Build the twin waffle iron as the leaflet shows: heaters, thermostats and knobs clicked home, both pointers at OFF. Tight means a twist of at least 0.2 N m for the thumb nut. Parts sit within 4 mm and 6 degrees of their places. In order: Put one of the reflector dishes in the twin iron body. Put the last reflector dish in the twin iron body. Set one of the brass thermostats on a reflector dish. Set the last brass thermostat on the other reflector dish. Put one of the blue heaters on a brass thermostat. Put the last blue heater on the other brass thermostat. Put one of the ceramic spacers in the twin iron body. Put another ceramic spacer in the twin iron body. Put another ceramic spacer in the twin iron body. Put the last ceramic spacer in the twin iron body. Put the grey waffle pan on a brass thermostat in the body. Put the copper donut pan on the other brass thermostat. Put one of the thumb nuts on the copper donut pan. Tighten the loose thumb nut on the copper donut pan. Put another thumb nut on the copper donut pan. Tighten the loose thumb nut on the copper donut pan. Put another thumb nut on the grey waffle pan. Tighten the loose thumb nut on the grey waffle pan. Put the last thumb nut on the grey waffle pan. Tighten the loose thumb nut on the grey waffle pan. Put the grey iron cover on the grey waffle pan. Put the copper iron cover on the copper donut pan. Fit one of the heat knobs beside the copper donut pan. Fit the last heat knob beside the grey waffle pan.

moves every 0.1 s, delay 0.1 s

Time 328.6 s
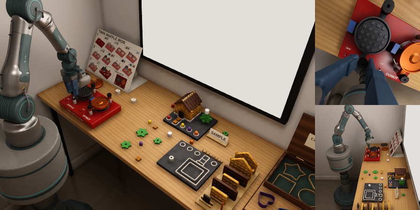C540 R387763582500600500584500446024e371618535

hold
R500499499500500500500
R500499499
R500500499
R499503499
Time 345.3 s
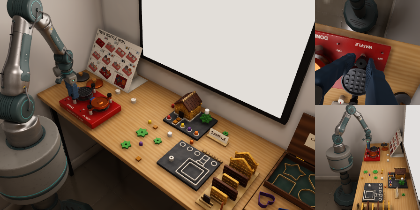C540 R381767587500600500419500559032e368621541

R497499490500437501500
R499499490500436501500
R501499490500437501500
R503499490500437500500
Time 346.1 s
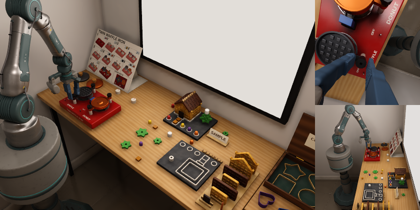C540 R382767580500600500458500409032e369619538

R509499497500437500500
R509499499501437500500
R508499501500437500500
R507499503500437500500
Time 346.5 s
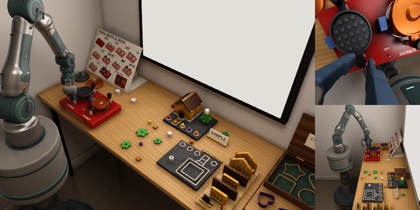C540 R386767580500600500543500410032e371619538

R506499504500440500478
R503499503501461500500
R499500502501484500500
hold
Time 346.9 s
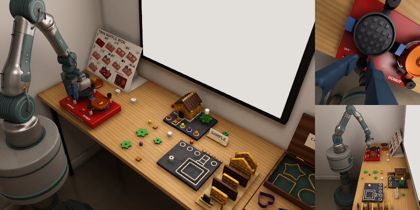C540 R387768583500600500585500447024e372620539

R500499497500504500500
R498499495500525500500
R496499493500548500500
R494499493500562500500
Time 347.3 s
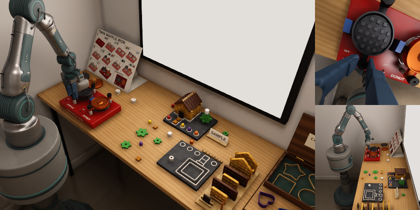C540 R386768582500600500565500424023e372620539

R493499494500564500500
R492499496500564500500
R492499497500564500500
R492499499500564499500
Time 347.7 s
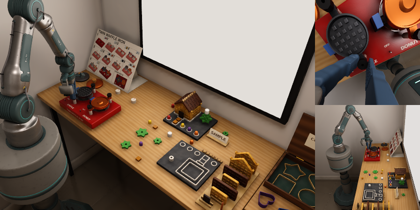C540 R384768581500600500483500402023e370620538

R492498501500564499500
R493498503500565500500
R494498504500565500500
R496498505500564500500
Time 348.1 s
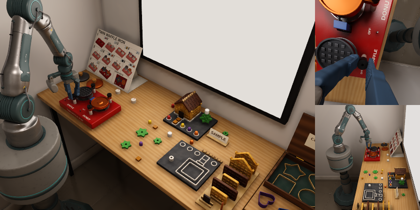C540 R381768582500600500413500451023e369620539

R497498506500564499500
R499498506500564499500
R501498507500564499500
R502498506500564499500
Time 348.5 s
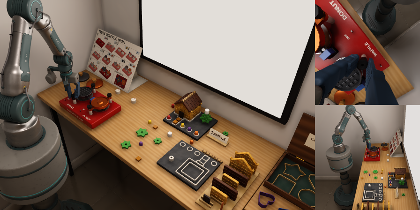C540 R381768585499600499407500536023e369621540

R503498506500560499510
R502498505500539499509
R500497504500516499500
hold
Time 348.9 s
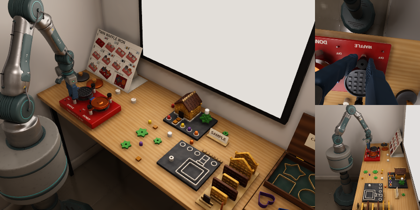C540 R382768587499600500441500581034e369621541

R499498499500496499500
R498498495500475500500
R496498493500453500500
R495499491500440500500
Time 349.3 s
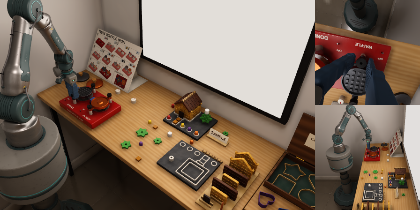C540 R381767587500600500419500559033e368621541

R496499490501437501500
R499499490500436501500
R502499490500437501500
R503499490500437500500
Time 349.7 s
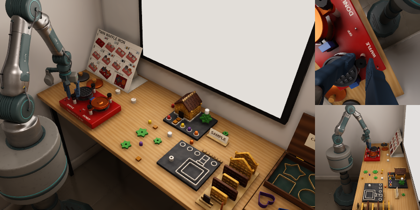C540 R380767583500600500403500475033e368620539

R504498491500437500500
R505498493500437500500
R507499494500437501500
R508499495500437501500
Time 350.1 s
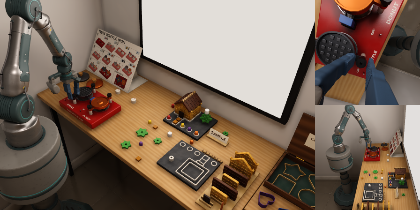C540 R382767581500600500458500409033e369619538

R509499497500437500500
R509499499500436500500
R508499501500436500500
R508499503501437500500
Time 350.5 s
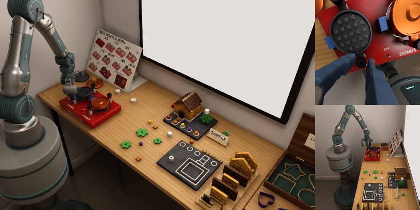C540 R386767580500600500544500410033e371619538

R506499504501441500478
R503499504500462500500
R499500502500484500500
hold
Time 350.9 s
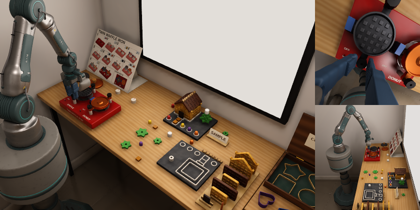C540 R387768582500600500585500447025e372620539

R499499498501504500500
R498499496500525500500
R496499494500548500500
R494499494500561500500
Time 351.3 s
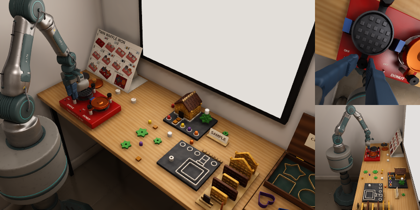C540 R386768582500600500564500423025e371620539

R493499495500563500500
R493499497500563500500
R493499498500563500500
R493499500500563499500
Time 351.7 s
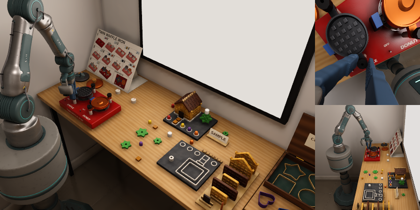C540 R383768581500600500482500402025e370619538

R493499502500563499500
R494499503500563500500
R495499504501563500500
R497499505501563500500
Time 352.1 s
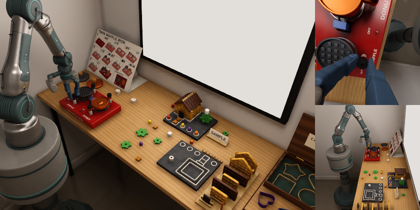C540 R381768582500600499413500451025e369620539

R498499506501563500500
R500499506501563499500
R501499506500563499500
R503499505500563499500
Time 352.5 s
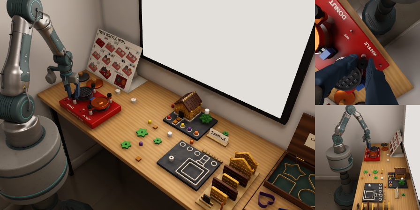C540 R381768585499600500407499537025e369621541

R504499504500559499500
R503499502500539498500
R502499500500516498500
hold
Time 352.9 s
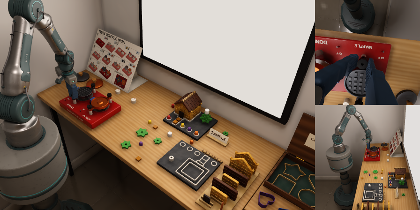C540 R382768587499600500441499581025e369621541

hold
R499498500500500499510
R499497501500500499508
R498497501
R498498500499496500500
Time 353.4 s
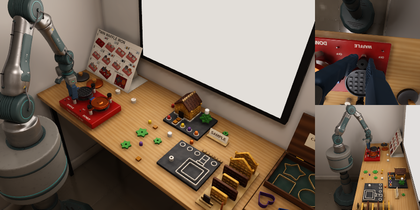C540 R382767587500600500441500581033e369621541

R497499496500475500500
R497499493500453500500
R496498491500440500500
R497498490500437501500
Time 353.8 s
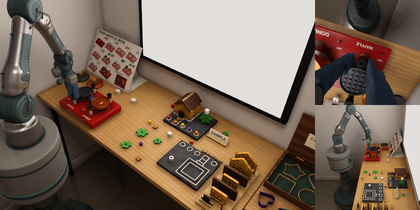C540 R380767586500600500413500550033e368620540

R499499490500436501500
R501499490500437501500
R502499490500437500500
R504498491500437500500
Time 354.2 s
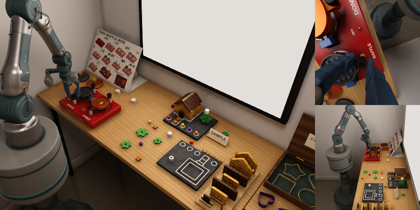C540 R380767583500600500407500464033e368619539

R506499493500437500500
R507499494500437501500
R508499495500437501500
R509498497500437500500
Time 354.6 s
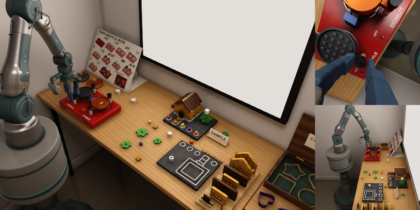C540 R383767580500600500468500405033e370619538

R509499499501437500500
R508499501500436500500
R507499503500437500500
R506499505500441500478
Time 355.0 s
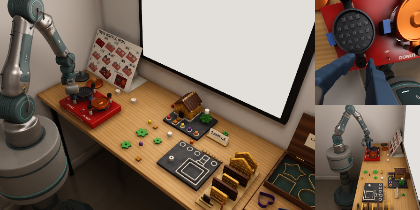C540 R386767580500600500553500415033e372620538

R503499504501461500500
R499500501
R498500499
R499499496500504500500
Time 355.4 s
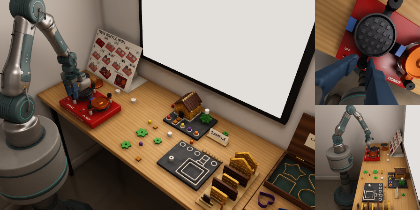C540 R387768583500600500585500447024e372620539

R498499494500525500500
R496499493500548500500
R494499493500561500500
R493499494500564500500
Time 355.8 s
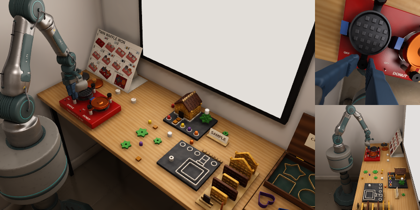C540 R386768582501600500556500417023e371620539

R492499495500564500500
R492499497500564500500
R492499499500564500500
R492499501500564500500
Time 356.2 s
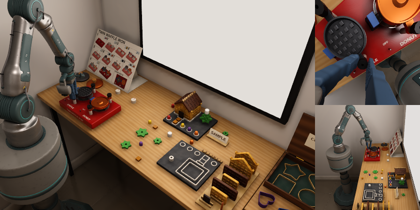C540 R383768581500600500472500404023e370619538

R493499503500564499500
R494499504500565499500
R495499505500565499500
R497499506501564499500
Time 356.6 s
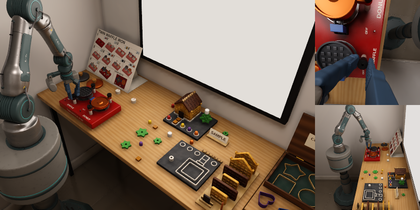C540 R381768583500600499408500461023e369620540

R499499507501564499500
R501499507500564499500
R503499507500564499500
R504498506500560498510
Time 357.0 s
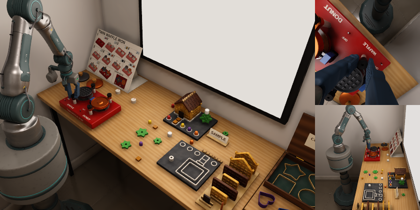C540 R381768585499600500411499546023e369621541

R502498505500540498509
R500497504500517499500
R499497502500504499500
R499498499500497499500
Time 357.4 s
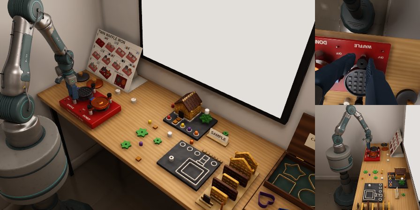C540 R382767587499600500441500581033e369621541

R498499496500477500500
R496499494500456500500
R496499492500443500500
R496498490500440500500
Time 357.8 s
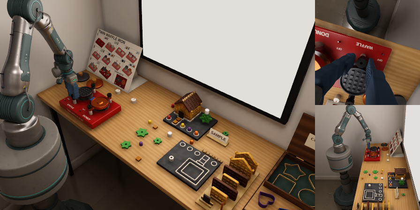C540 R380767586500600500414500552033e368620540

R499499490500440501500
R500499490500441501500
R502499491500441501500
R503498491500441501500
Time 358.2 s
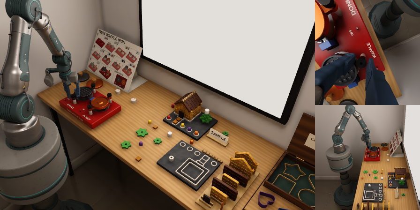C540 R380767583500600500404500472033e368619539

R505498493500440500500
R506499494500444500478
R505500497500463500500
R503500499
